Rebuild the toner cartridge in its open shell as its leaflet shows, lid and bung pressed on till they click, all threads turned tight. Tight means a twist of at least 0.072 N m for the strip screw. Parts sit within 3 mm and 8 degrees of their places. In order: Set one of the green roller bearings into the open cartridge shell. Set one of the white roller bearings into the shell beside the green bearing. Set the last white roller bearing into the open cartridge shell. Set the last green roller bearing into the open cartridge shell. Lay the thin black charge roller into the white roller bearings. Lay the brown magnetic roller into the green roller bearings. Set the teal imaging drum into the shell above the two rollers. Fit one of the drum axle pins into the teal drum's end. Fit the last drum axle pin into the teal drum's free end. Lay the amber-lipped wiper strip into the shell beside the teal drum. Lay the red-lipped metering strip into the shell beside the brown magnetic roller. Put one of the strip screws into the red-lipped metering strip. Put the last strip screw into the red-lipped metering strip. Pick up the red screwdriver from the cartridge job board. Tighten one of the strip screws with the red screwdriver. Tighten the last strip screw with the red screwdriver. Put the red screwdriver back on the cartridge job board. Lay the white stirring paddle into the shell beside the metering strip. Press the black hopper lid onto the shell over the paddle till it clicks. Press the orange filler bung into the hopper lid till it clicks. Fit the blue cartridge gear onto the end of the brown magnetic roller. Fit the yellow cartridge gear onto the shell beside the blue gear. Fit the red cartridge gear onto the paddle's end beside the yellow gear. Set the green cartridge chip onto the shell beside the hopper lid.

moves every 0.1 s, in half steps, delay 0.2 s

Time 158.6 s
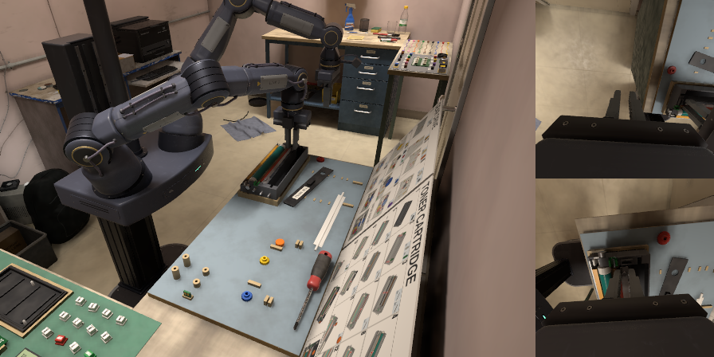C533 R519640511500600500591499459013e464567456 L552619549500600500459500409014e479536565

R498472490
R498464475
R501466438
R502476405
R506482379502500499500
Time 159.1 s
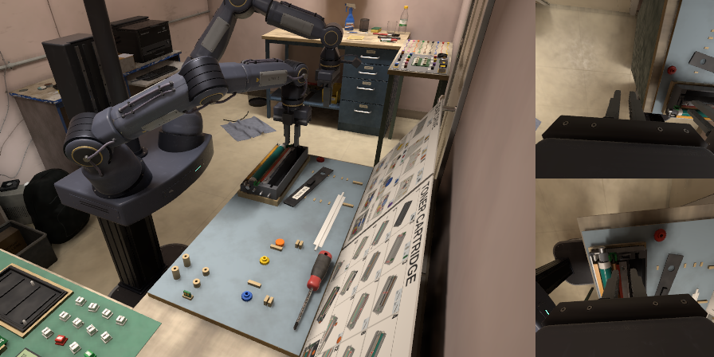C533 R519635507500600500591500459034e462563452 L552619549500600500459500409014e478536565

R505488371e478488405
R505490367502500499500
R504494369
R505496367502500499500
R505500367
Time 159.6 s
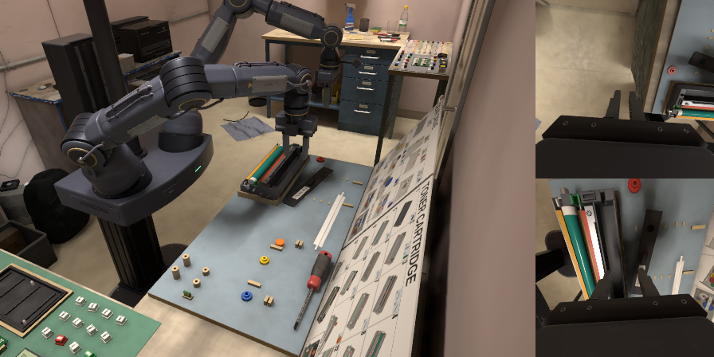C533 R521631474501600501591499459046e455558428 L552619549500600500459500409014e478536565

R505502367
R505504367e475516439
R506504369502500499500
R506506364
R505508367
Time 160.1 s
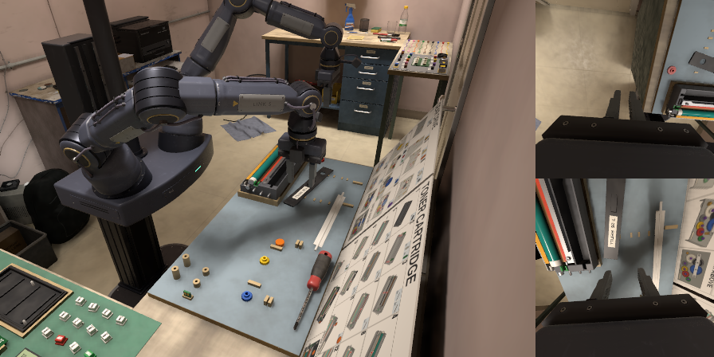C533 R522632439501600502591500459046e447561410 L552619549500600500459500409014e478536566

R505512371502500499500
R505514367
R505518371
R504520380499502498500
R503522394501502497500
